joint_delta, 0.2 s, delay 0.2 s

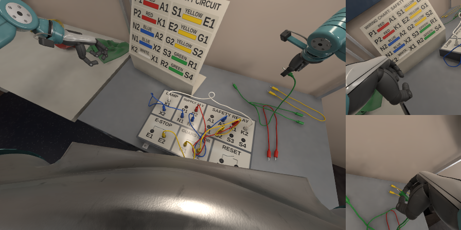R joints 91 60 -85 102 50 -93 94, 540 -394 1008, 1 0 -100, 61 -79 0, 1, tips 18 35 106, 18 57 107, 7 43 64. L joints 69 75 -60 94 102 -59 -14, 500 375 1008, -8 -15 -99, -86 50 0, 9, tips 18 -30 106, 18 -65 108, 6 -43 74. Torso joints 320. Base. Camera 125 9 1354, 44 6 -90, 14 -99 0

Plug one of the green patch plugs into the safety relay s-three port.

R602582543590591472337499t501507497i501493496m500501499 L500499500499499500500500t500500500i500500500m500500500
